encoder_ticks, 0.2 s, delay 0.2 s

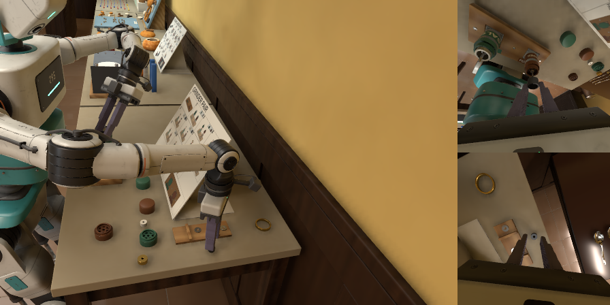R joints 96 37 -108 64 -79 79 46, 584 -300 42, 0 0 -100, -35 -94 0, 35. L joints 97 46 -90 124 -53 70 -57, 258 45 164, -39 -45 -81, 76 -65 0, 30. Torso joints 360. Base. Camera 473 -932 693, 17 84 -51, 99 -13 11
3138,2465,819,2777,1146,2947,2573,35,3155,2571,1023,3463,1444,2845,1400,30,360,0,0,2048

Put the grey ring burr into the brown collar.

3137,2465,820,2777,1146,2947,2573,35,3131,2573,1007,3467,1413,2828,1393,25,360,0,0,2048
